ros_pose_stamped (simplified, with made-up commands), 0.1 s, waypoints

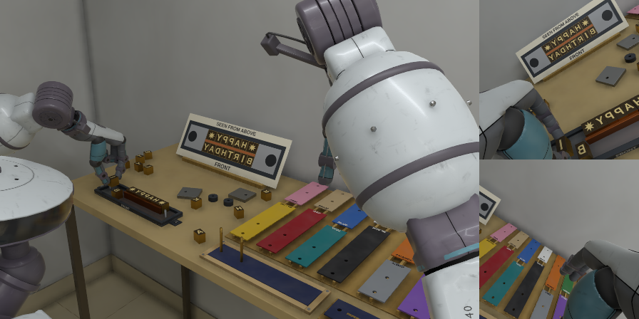R 651 -320 286, 0 0 -100, 100 0 0, 119, tips 21 -14 152, 30 130 154, 6 130 155. L 652 347 61, 4 1 -100, -99 -9 -4, 8, tips 21 -38 152, 24 -77 154, 9 -55 79. Base. Camera 25 -616 562, 71 59 -38, 64 -77 1
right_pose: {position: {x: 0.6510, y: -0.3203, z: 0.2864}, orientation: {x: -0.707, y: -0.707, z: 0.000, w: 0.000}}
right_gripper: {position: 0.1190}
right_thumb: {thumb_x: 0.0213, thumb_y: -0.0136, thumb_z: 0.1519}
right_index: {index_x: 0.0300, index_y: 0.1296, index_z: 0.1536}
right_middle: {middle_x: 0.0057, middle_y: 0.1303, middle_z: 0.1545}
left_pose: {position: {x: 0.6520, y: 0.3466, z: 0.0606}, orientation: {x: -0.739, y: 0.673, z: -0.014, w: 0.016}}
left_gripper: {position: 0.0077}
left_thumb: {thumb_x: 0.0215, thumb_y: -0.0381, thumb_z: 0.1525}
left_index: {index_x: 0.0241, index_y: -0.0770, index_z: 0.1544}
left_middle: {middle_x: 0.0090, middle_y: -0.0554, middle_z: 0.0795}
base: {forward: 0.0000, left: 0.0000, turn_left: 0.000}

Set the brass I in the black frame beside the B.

right_pose: {position: {x: 0.6506, y: -0.3203, z: 0.2865}, orientation: {x: -0.707, y: -0.707, z: 0.000, w: 0.000}}
left_pose: {position: {x: 0.6502, y: 0.3449, z: 0.0589}, orientation: {x: -0.737, y: 0.675, z: -0.015, w: 0.013}}
left_gripper: {position: 0.0000}
left_thumb: {thumb_x: 0.0223, thumb_y: -0.0475, thumb_z: 0.1500}
left_index: {index_x: 0.0255, index_y: -0.0672, index_z: 0.1515}
left_middle: {middle_x: 0.0090, middle_y: -0.0554, middle_z: 0.0794}
base: {forward: -0.0004, left: 0.0003, turn_left: 0.000}
